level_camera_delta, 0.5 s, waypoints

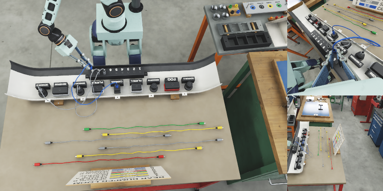R -243 1256 744, 63 71 -31, -44 0 -90, 14. Base. Camera 1397, 4 91 41, 100 -5 0

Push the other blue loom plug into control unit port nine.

R500536501500500500486 B500500500
